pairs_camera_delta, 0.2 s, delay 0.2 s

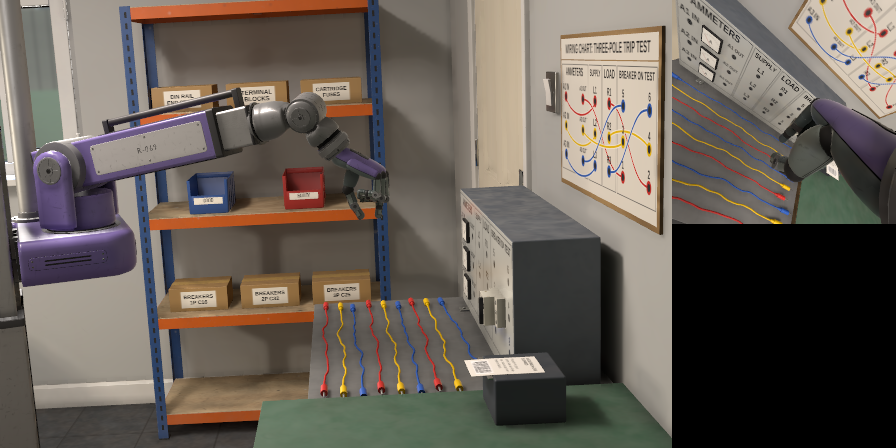R 66 -23 1777, 6 98 19, 100 -5 -4, 5, tips 15 30 121, 16 64 123, 6 36 87, -9 32 78, -18 32 70. Base. Camera 1391, -5 -98 -18

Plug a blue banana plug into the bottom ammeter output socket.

position x=+20 y=+43 z=+77 rotation rx=+4.0 ry=+13.0 rz=+0.9 grip=+1 thumb thumb_x=+0 thumb_y=+0 thumb_z=+0 index index_x=+0 index_y=+0 index_z=+0 middle middle_x=+0 middle_y=+0 middle_z=+0 ring ring_x=+0 ring_y=+0 ring_z=+0 little little_x=+0 little_y=+1 little_z=+0 | base forward=+0 left=+0 turn_left=+0.0
